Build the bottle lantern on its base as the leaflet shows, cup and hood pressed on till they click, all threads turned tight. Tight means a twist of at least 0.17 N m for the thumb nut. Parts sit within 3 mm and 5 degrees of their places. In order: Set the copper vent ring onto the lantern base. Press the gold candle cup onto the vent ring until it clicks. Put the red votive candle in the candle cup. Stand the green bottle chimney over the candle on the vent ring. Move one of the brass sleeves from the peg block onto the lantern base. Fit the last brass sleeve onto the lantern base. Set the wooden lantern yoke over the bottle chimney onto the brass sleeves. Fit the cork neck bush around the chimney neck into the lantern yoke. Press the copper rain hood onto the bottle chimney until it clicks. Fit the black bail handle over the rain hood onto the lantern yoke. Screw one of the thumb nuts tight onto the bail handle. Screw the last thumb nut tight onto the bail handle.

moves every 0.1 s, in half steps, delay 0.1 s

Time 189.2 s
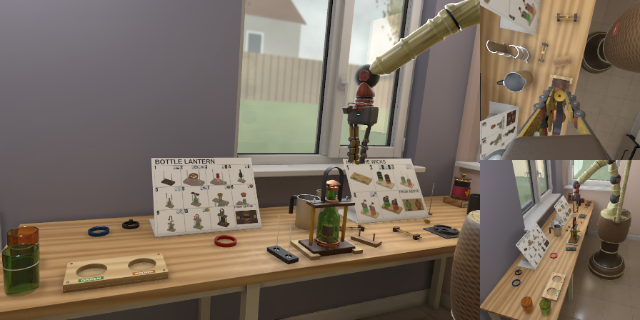C509 R603537539501600501555500416022e680416489

R381478443499510502500
R384500442498508503500
R391526446498508503500
R416562458499506502500
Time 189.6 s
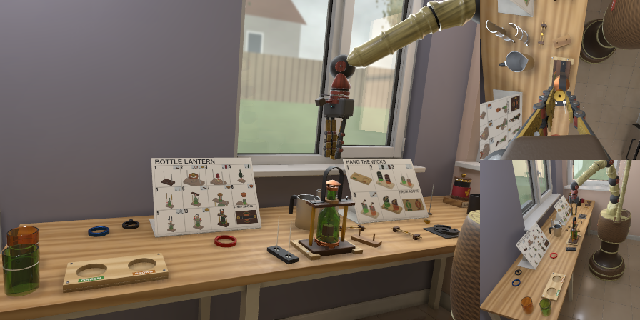C509 R579533527501600500548500412022e666421489

R445588472499504502500
R477594485
R494580494
R504554497
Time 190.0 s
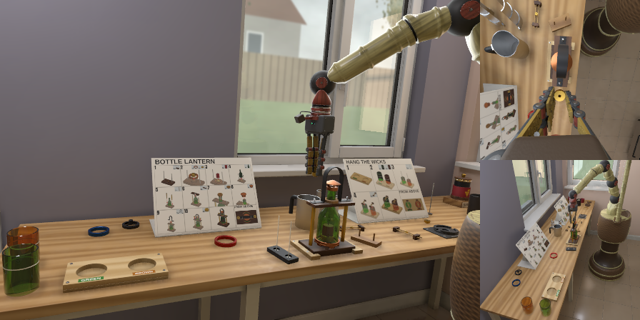C509 R565551521501600500545499411022e651430491

R504532497
R504512497
hold
hold
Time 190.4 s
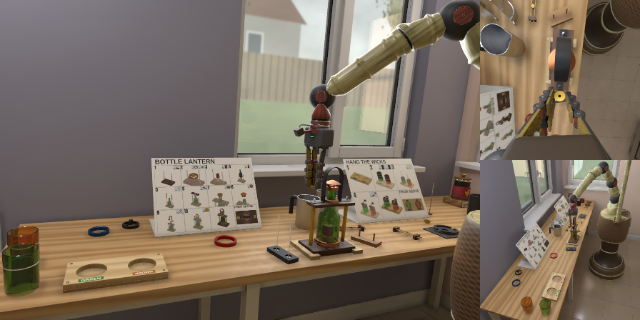C509 R565557521501600500545500411022e649432491

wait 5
R504498500
R507502499
R507504499
R505506498
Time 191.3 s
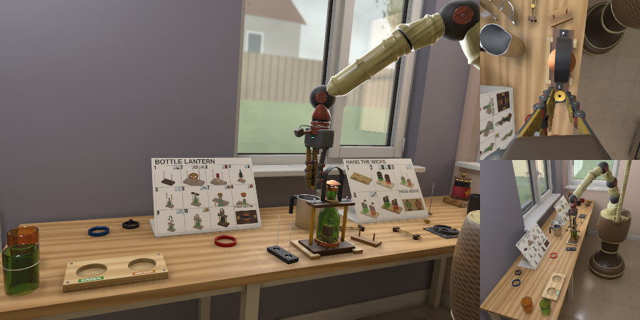C509 R566558521500600500545500411022e649432492

R504506500
R506506501
R506504501
R507504499
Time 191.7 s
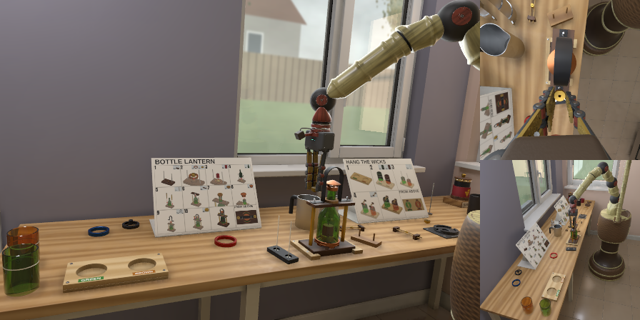C509 R566560521501600500546500411022e649432492

R505504498
R504506500
R504506500
R504506500
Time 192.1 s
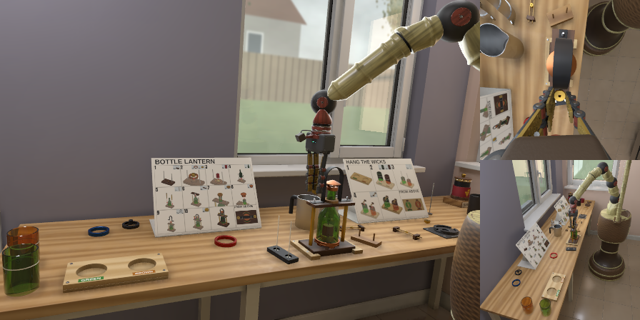C509 R567561521500600500545500411022e648433492

R503504499
R503504499
R503504499
R503506499
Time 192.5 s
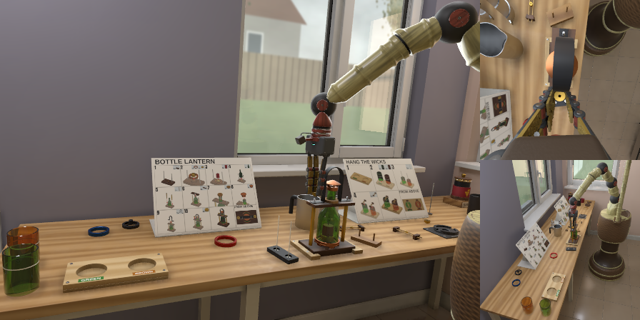C509 R567564522501600500545500411022e647433493

R503506499
R504506497
R504504497
R504504497
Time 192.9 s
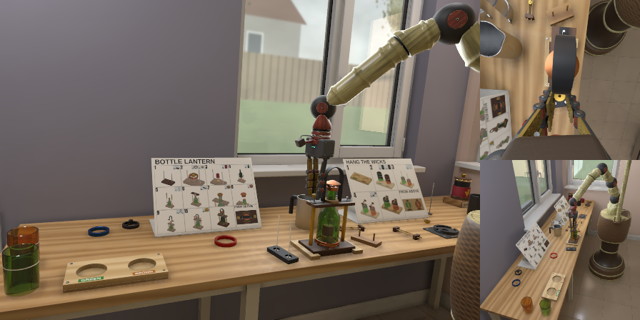C509 R567566522500600500545500411022e647434493

R504506497
R504508497
R505508498
R505508498
